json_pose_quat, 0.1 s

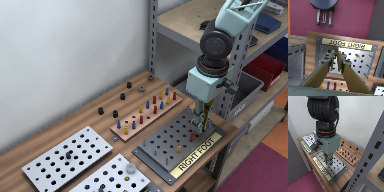R 617 411 933, 1 0 -100, -20 98 0, 10. Base. Camera 153 950 1688, 61 -41 -68, -54 -84 1
{"arm": {"position": [0.617, 0.411, 0.933], "rotation": [0.003, -0.102, 0.995, 0.001], "gripper": 0.010}, "base": [0.000, 0.000, 0.000]}

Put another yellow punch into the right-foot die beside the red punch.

{"arm": {"position": [0.617, 0.411, 0.935], "rotation": [0.001, -0.102, 0.995, -0.001], "gripper": 0.008}}
